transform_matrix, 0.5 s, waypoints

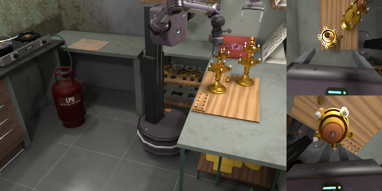R 456 -107 1078, 0 0 -100, 81 -59 0, 24. L 569 207 1235, 6 -36 -93, -99 -17 0, 110. Base. Camera 1072 -1711 1763, -52 68 -51, 81 59 -4
right matrix: 0.591 0.807 0.000 0.456 0.807 -0.591 -0.005 -0.107 -0.004 0.003 -1.000 1.078; gripper: 0.024
left matrix: 0.159 -0.985 0.064 0.569 -0.919 -0.172 -0.355 0.207 0.361 -0.002 -0.933 1.235; gripper: 0.110
base: 0.000 0.000 0.000

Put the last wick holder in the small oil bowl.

right matrix: 0.591 0.807 0.000 0.456 0.807 -0.591 -0.005 -0.109 -0.004 0.003 -1.000 1.089
left matrix: 0.159 -0.985 0.063 0.569 -0.919 -0.172 -0.356 0.207 0.361 -0.002 -0.932 1.235
